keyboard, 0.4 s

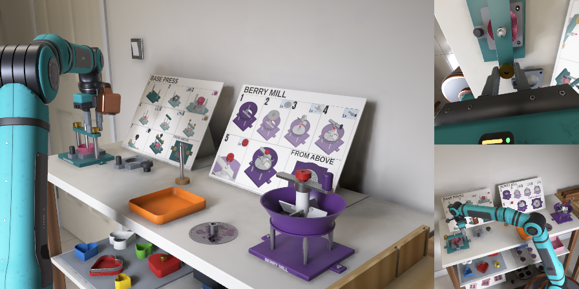R -417 326 1471, 0 100 0, 66 0 75, 28. Camera 444, -1 26 97, 100 2 0

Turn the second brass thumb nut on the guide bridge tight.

> e4 z11
